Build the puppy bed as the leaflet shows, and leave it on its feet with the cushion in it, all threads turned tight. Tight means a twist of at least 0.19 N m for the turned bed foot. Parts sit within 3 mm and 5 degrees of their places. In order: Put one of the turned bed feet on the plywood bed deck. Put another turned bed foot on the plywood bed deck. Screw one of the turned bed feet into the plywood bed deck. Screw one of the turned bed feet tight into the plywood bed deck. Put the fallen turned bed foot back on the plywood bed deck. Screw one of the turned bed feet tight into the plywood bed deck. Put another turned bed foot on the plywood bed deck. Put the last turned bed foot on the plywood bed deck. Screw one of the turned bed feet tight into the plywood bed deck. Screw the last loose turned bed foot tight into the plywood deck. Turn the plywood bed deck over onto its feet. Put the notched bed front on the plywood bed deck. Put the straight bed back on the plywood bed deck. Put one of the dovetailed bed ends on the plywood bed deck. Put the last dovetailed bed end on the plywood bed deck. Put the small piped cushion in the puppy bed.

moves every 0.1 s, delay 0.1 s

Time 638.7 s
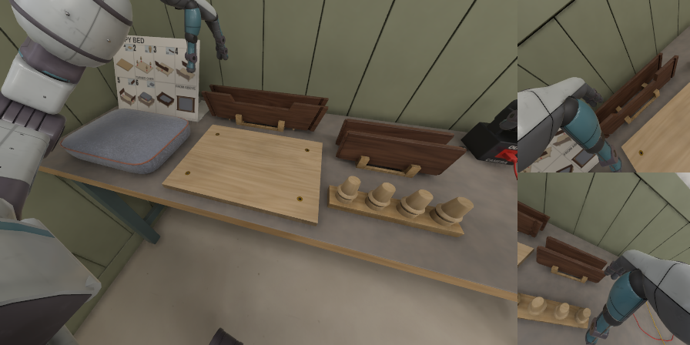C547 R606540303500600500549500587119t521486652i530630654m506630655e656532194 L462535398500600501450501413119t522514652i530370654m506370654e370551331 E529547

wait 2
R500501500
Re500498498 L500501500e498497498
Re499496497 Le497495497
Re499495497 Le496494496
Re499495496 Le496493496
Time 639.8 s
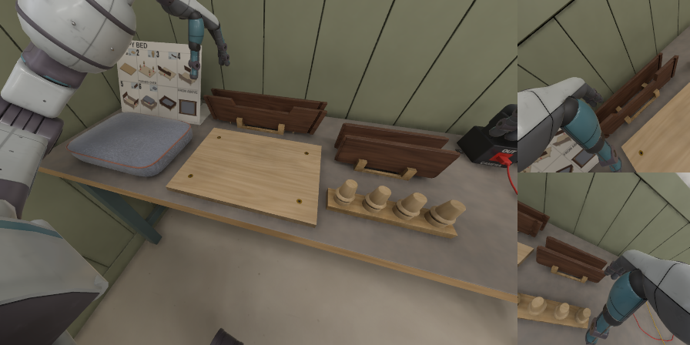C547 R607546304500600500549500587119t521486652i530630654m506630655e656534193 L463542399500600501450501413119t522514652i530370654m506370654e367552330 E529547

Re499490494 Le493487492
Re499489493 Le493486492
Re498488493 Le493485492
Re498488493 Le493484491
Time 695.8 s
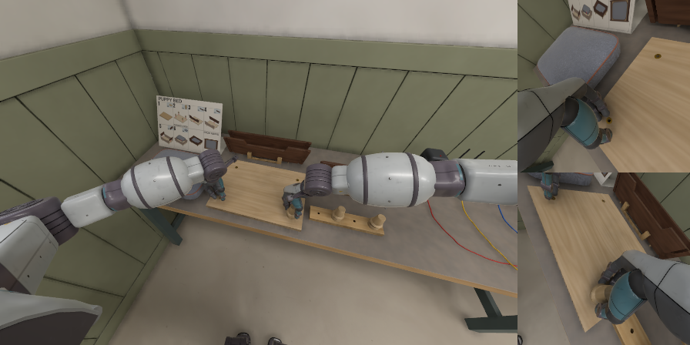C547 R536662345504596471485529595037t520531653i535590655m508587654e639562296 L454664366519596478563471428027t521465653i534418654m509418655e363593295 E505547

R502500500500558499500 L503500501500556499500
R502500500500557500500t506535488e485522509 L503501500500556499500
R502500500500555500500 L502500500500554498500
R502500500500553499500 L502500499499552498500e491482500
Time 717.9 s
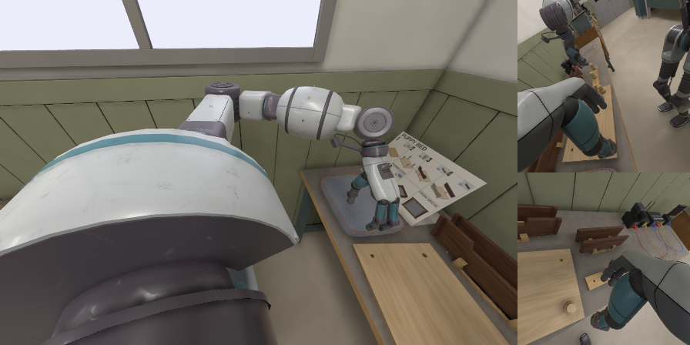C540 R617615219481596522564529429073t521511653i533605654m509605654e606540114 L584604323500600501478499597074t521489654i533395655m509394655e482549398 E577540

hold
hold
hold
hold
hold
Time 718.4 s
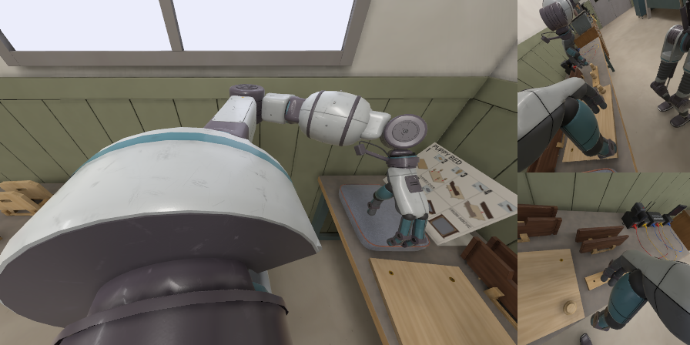C540 R616615214482596523561529427073t521511653i533605654m509605654e601540109 L588604319500600501482499598074t521489654i533395655m509394655e489549399 E580540

hold
B499500502
B498501508
B496501515
B495502522
B493502529
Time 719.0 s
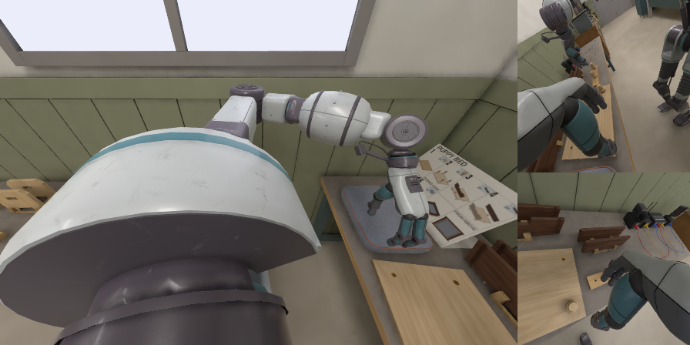C540 R616615214482596523561529427073t521511653i533605654m509605654e600540109 L588604319500600501482499598074t521489654i533395655m509394655e489549399 E580540

B491503536
B489503542
B487504548
B486504554
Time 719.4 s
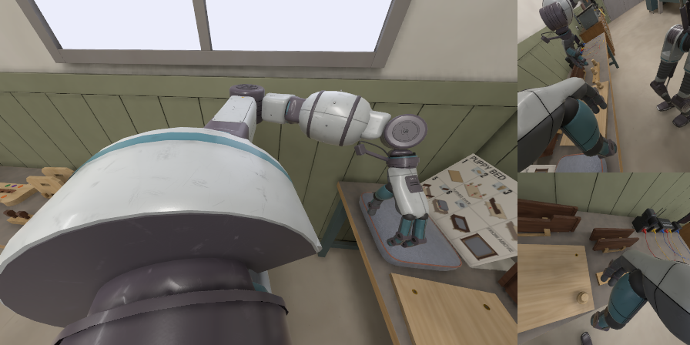C540 R616615214482596523561529427073t521511653i533605654m509605654e602540111 L588604319500600501482499598074t521489654i533395655m509394655e485549399 E580540

B485505559
B483505564
B482505569
B481505574
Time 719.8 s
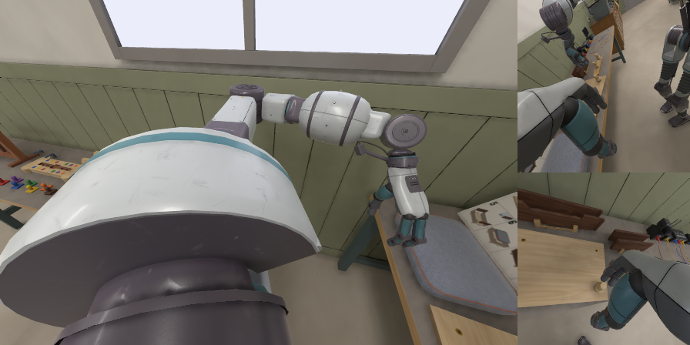C540 R616615214481596523561529426073t521511653i533605654m509605654e602540112 L588604319500600501482499598074t521489654i533395655m509394655e484549399 E580540

B480505578
B479506581
B478506584
B478506586
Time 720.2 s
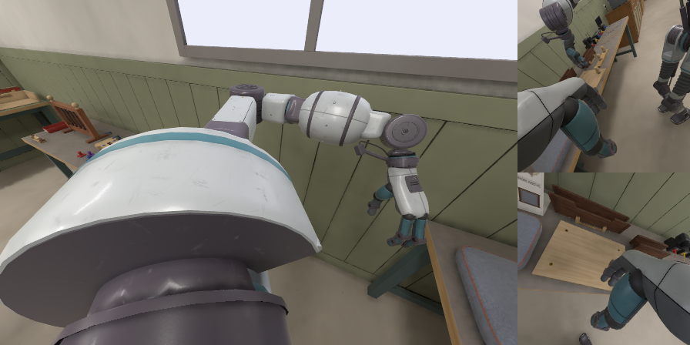C540 R616615214481596523561529426073t521511653i533605654m509605654e601540109 L588604319500600501482499598074t521489654i533395655m509394655e489549399 E580540

B477506588
B477506589
B476506590
B477506590
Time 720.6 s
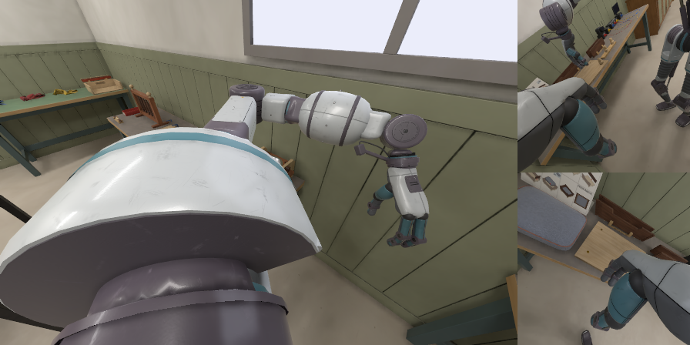C540 R616615214481596522561529426073t521511653i533605654m509605654e601540109 L588604319500600501482499598074t521489654i533395655m509394655e489549398 E580540

B477506589
B477506588
R500500499500500500500 B477506587
B478506586
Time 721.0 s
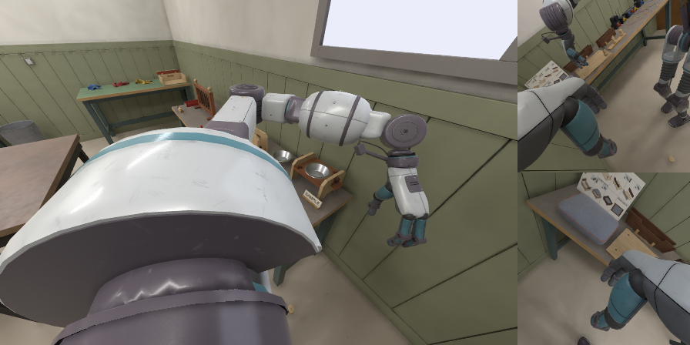C540 R616615214481596522561529426073t521511653i533605654m509605654e603540112 L588604319500600501482499598074t521489654i533395655m509394655e483549399 E580540

B479506583
B479506579
B480505575
B481505572
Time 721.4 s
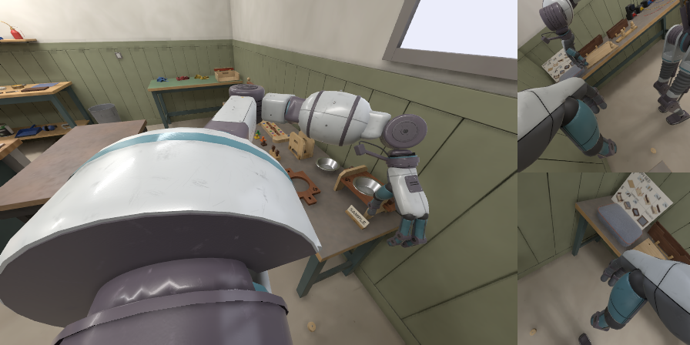C540 R616615213481596522561529426073t521511653i533605654m509605654e603540112 L588604319500600501482500598074t521489654i533395655m509394655e484549398 E580540

B483505568
B484505562
B486504556
B487504551
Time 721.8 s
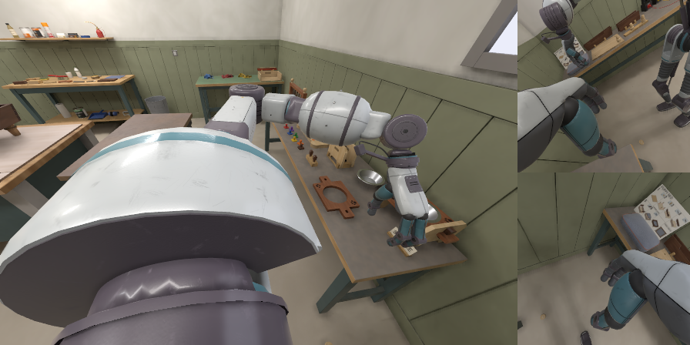C540 R616615213481596522561529426073t521511653i533605654m509605654e603540111 L588604319500600501482499598074t521489654i533395655m509394655e485549399 E580540

B489504546
B490503539
B491502532
B493502526
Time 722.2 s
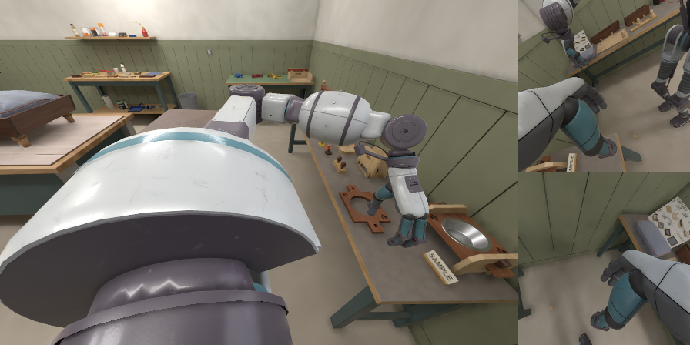C540 R616615213481596522561529426073t521511653i533605654m509605654e602540110 L588604319500600501482499598074t521489654i533395655m509394655e487549398 E580540

B495502519
B497501512
hold
hold
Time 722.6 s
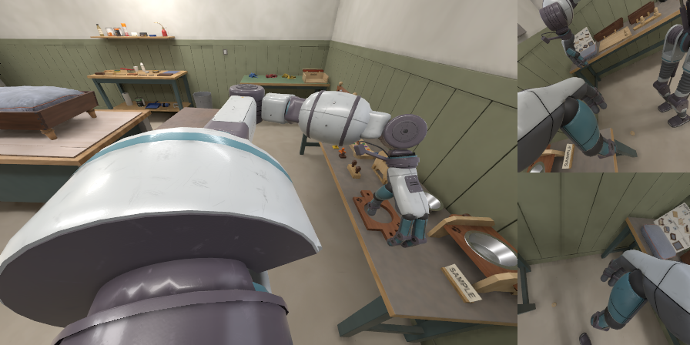C540 R616615213482596522561529426073t521511653i533605654m509605654e601540109 L588604319500600501482499598074t521489654i533395655m509394655e489549398 E580540

hold
hold
hold
hold
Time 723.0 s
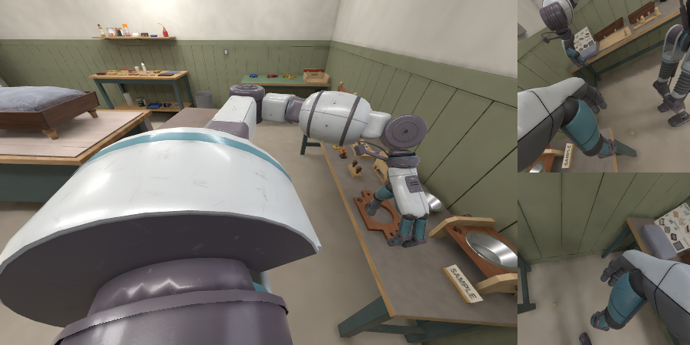C540 R616615214481596523561529426073t521511653i533605654m509605654e601540109 L588604319500600501482499598074t521489654i533395655m509394655e489549399 E580540

E493501
E473504
E443508
E409512
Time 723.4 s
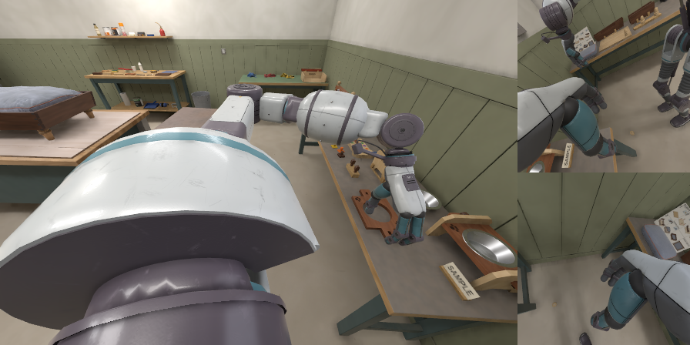C540 R617615220480596521565529430073t521511653i533605654m509605654e607540114 L583604324500600501477499597074t521489654i533395655m509394655e481549398 E577540

E379516
E356519
E343521
E341521
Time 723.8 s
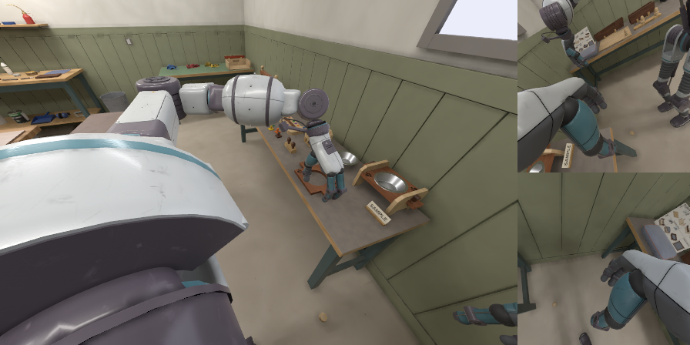C544 R607613277473596510590529469073t521511653i533605654m509605654e648539179 L529603353499600501434499575074t521489654i533395655m509394655e403547370 E549544

E351520
E372517
E401513
E437508
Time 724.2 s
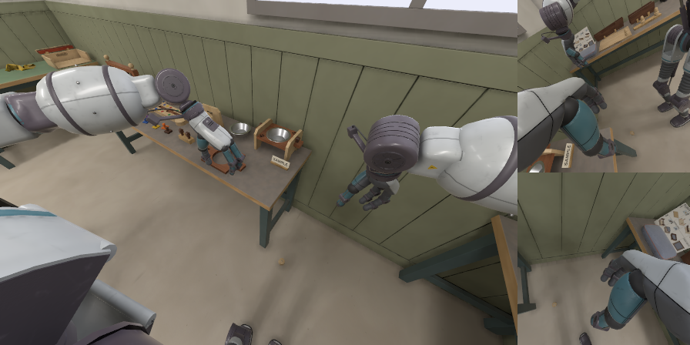C549 R561612331472596492592529526073t521511653i533605654m509605654e650537274 L453601348499600500403499524074t521489654i533395655m509394655e340546291 E514549

hold
hold
hold
hold
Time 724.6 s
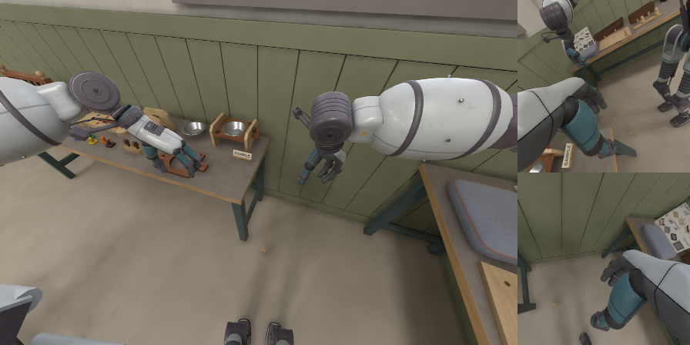C550 R544611339474596488587529540073t521511653i533605654m509605654e641537298 L434601340499600500400499508074t521489654i533395655m509394655e332545265 E505550

hold
hold
R491519492493504505500 L498506499t500502500i500499500m500499500
R482538483486508510500t500497500i500503500m500503500 L497511498t500503500i500498500m500498500
R477554476480510514500 L496515498i500498500m500498500
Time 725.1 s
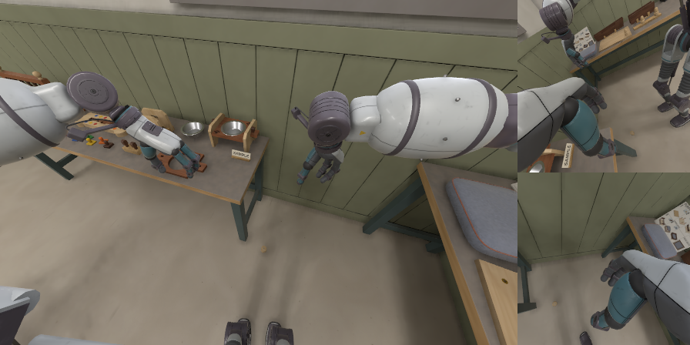C550 R541616337469594483587535535073t521511653i533605654m509605654e640542299 L434602340499600500400499508076t521490654i533394655m509394655e332546264 E505550

R475555475479511515500e497539500 L496513498
R474558473479512516500e497541497 L496513497
R472559472479514516500e496544495 L496514497
R472559472478517515500e496547492 L495514497
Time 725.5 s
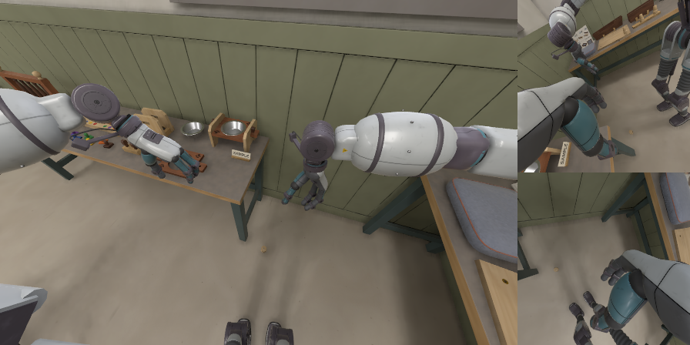C550 R530638326447577464580559508079t521508653i533608654m509608654e639559298 L432608338499600500400499508079t521492654i533393655m509392655e332546262 E505550

R470559473478520515500e495550489 L495515497
R469559474478524514500e496551484 L495516497
R468559474478528513500e496553480 L495517497
R470558477478530512500e496551477 L494517497
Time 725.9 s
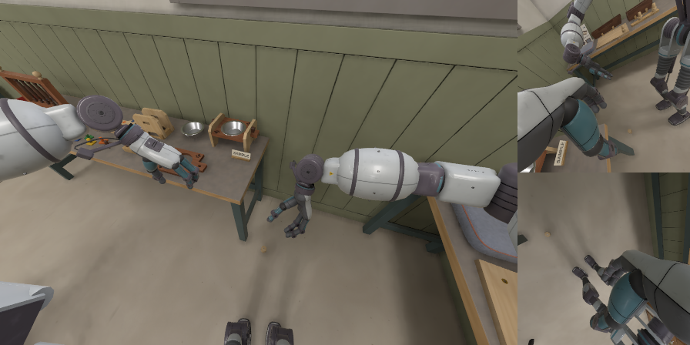C550 R516662315423552464563569465079t521508653i533608654m509608654e636580293 L430614337499600500400499508079t521492654i533393655m509392655e331547260 E505550

R473558481479532510500 L494517496
R477556487480534506500 L495516496
R480555491481535503500 L495517496
R484555496481535501500 L495518497
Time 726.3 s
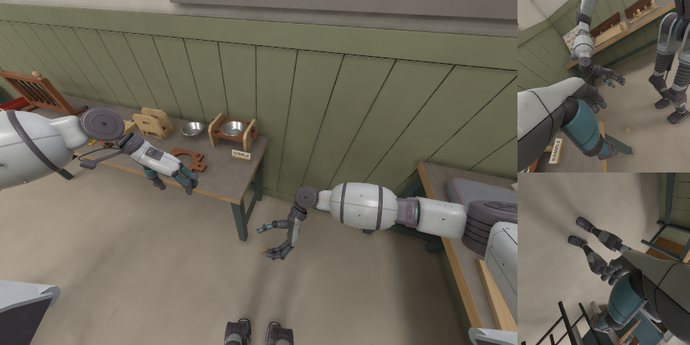C550 R504684309407535490530558424079t521508653i533608654m509608654e634599282 L428621336499600500400499508079t521492654i533393655m509392655e331547259 E505550

R488554499481536499500 L495517497
R494552503482536496500 L495517497
R498550507482536494500e494523479 L494517497
R502547510482536494500e494519483 L494517497
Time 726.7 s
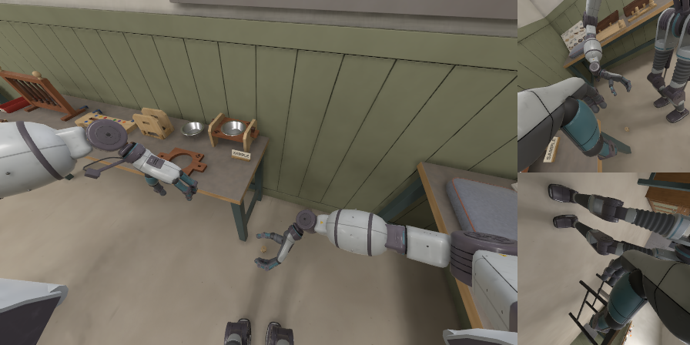C550 R500706311412539526488535407079t521508653i533608654m509608654e630612272 L426628335499600500400499508079t521492654i533393655m509392655e330548258 E505550

R504545512482536493500 L495518497
R507541515482536492500 L495517497500500499500
R509535518482536492500 L495517497
R511530520482536493500 L494517496
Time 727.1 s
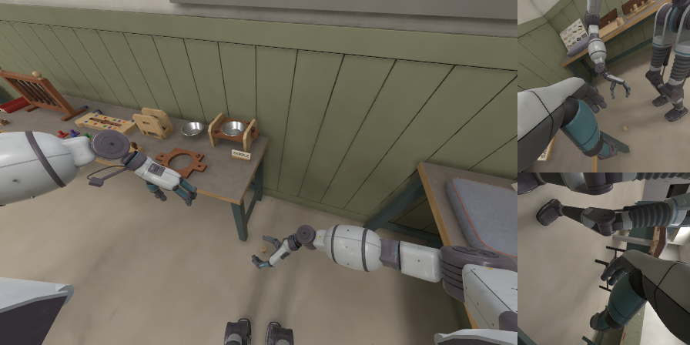C550 R503724317437557552445514418079t521508653i533608654m509608654e627617269 L424635333500600500400500508079t521492654i533393655m509392655e330549257 E505550

R511526522481536494500 L494517496
R511520525481535495500 L494517497
R509513528481535496500 L495517497
R509506530481535497500 L495517497
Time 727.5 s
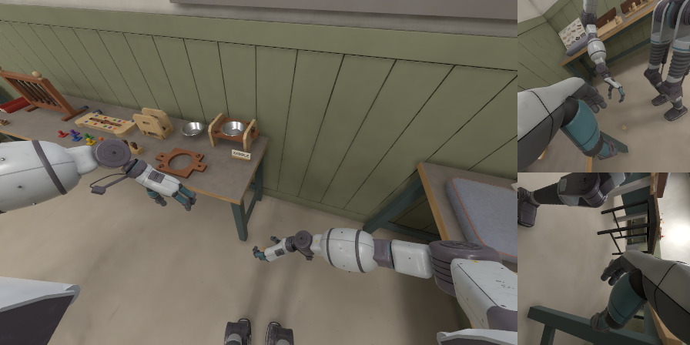C550 R509735327470576557412502452079t521508653i533608654m509608654e623614279 L421642332500600500400500508079t521492654i533393655m509392655e330550256 E505550

R507501531481535498500 L495516497
R505495530481535500500 L495515497
R502489531481535502500 L496513497
R499483532481534504500 L497511497
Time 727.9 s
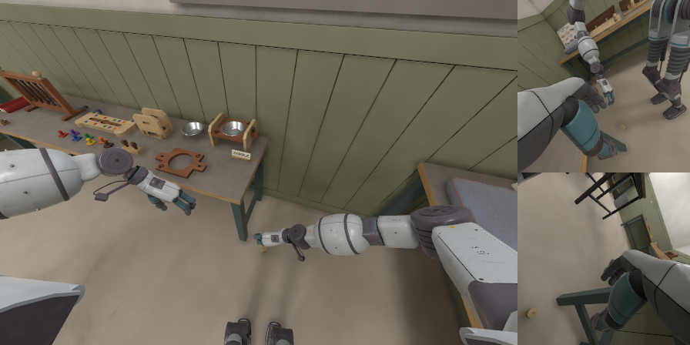C550 R513736338497591542400496501079t521508653i533608654m509608654e616603297 L420649331500600500400500508079t521492654i533393655m509392655e330551256 E505550

R496478533481534505500 L497510498
R494473532481534506500 L497509499
R492471530481533506500 L497510499
R492474525484528506500 L497509498
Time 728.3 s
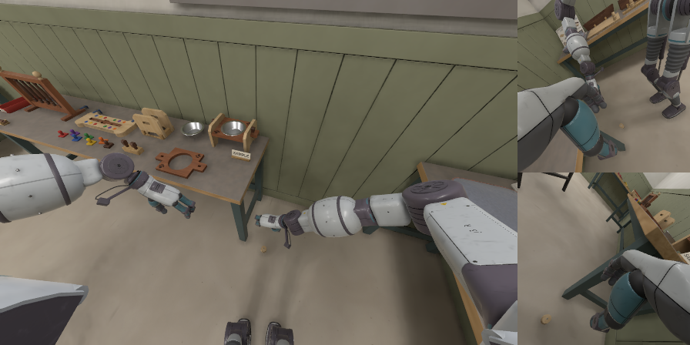C550 R511726350503599515413496549079t521508653i533608654m509608654e611593308 L418653330500600500400500508079t521492654i533393655m509392655e330552256 E505550

R493479520488522505500 L497509498
R496488511494512503500
R498494504498504501500 L500502499
hold
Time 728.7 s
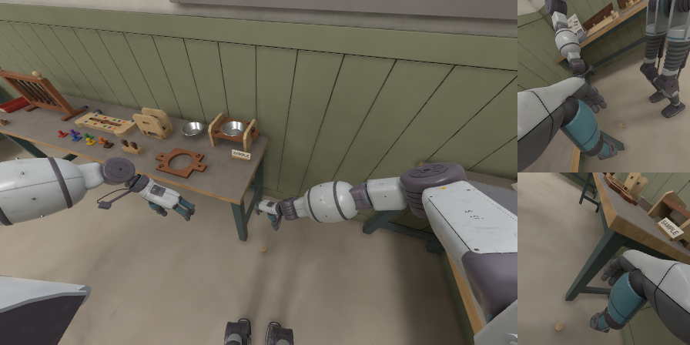C550 R509719356500600500429500570079t521508653i533608654m509608654e609588311 L417656329500600500400500508079t521492654i533393655m509392655e331552256 E505550

hold
L500499501
hold
L500499501
hold
L501499500
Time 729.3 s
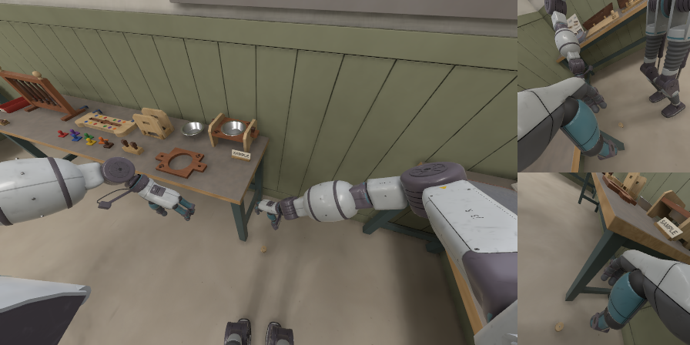C550 R509719356500600500429500570079t521508653i533608654m509608654e609588311 L417656330500600500400500508079t521492654i533393655m509392655e330552256 E505550

hold
hold
hold
R500502500 L500501500
R500505498 L500505499
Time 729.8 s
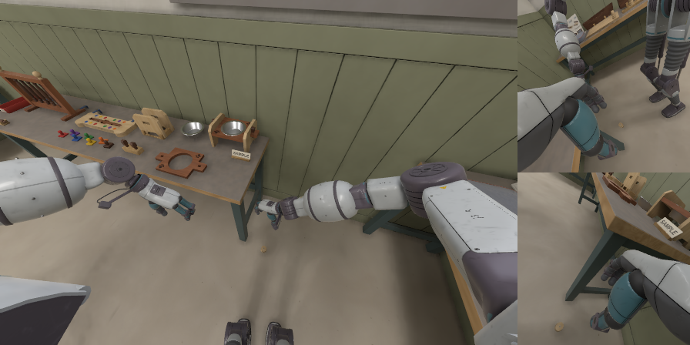C550 R509719356500600500429500570079t521508653i533608654m509608654e609589311 L418656330500600500400500508079t521492654i533393655m509392655e330552256 E505550

R500510497499500500500e505515497 L499509499499501500500e500507503
R500514496e510525496 L499513498e499511503
R500519495e512532496 L500517498499500500500e498515502
R499516500500500500500e513532497 L501516500e498516501
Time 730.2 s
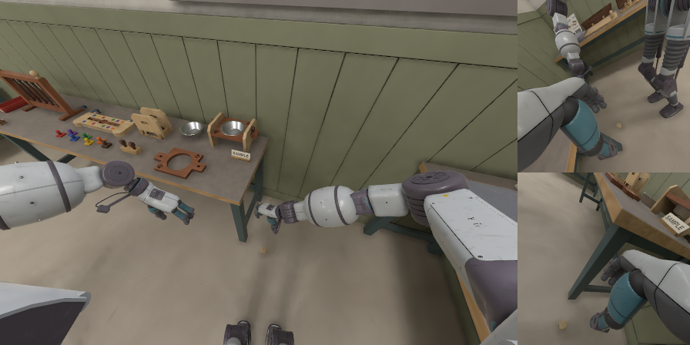C550 R508721349500600498429501570079t521508653i533608654m509608654e612593305 L417657324500600499400500508079t521492654i533393655m509392655e330552253 E505550

R500519501e512534497 L500519500e498519502
R500524499e512539495 L499524500500500500500e499521503
R500525501e511540493 L500525500500500500500e499522503
R501526501e509540492 L500526501e499522503
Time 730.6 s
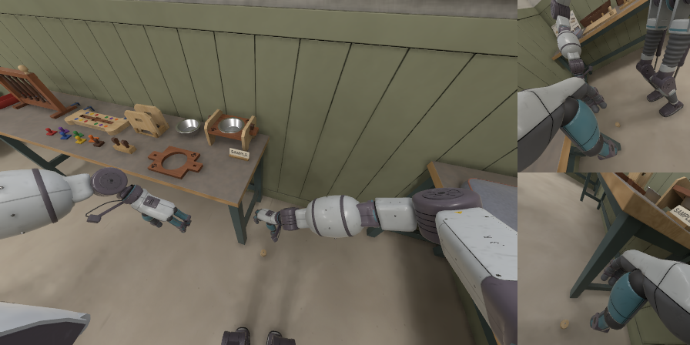C550 R508720342500600498429501570079t521508653i533608654m509608654e615597296 L416656316500600498400500508079t521492654i533393655m509392655e329550246 E505550

R500525500e508538493 L500525500e499522503
R500520501e508534495 L500521500e499519501
R500520502e507533496 L500521500e499519501
R500521501e506532496 L500521501e499520502
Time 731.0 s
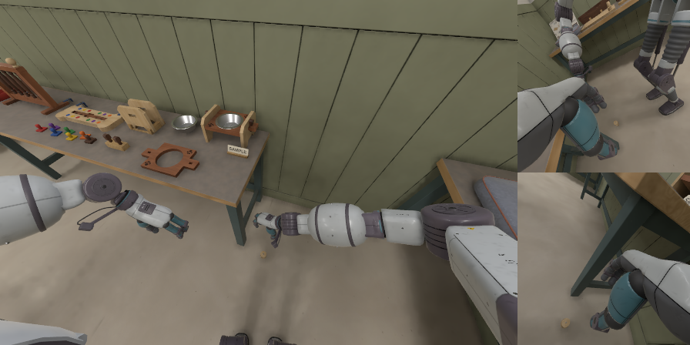C550 R507718336500600498429501570079t521508653i533608654m509608654e618601288 L416654311500600498400500508079t521492654i533393655m509392655e328547242 E505550

R500522501e505532495 L500522500e499520501
R500521502e504531495 L500521500e499519501
R500520501e504529495 L500520500e499519501
R500518501e504527496 L500519501e500518501
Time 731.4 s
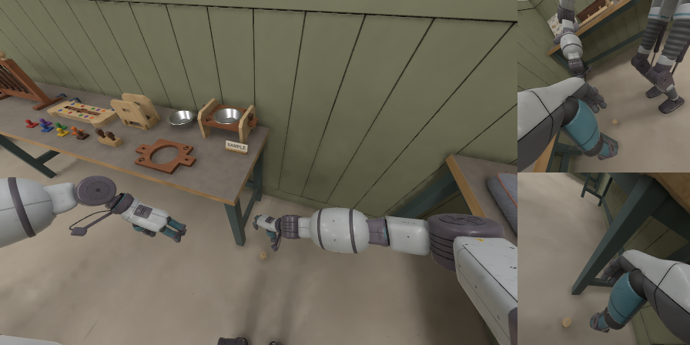C550 R507716333500600498429501570079t521508653i533608654m509608654e619603282 L416652307500600498400500508079t521492654i533393655m509392655e327544238 E505550

R500520501501500500500e503528495 L500521501e500518501
R500521501e503528495 L500521501e500518502
R500521500e502528495 L500521500e500518501
R500519501e502527495 L500520500e500518501
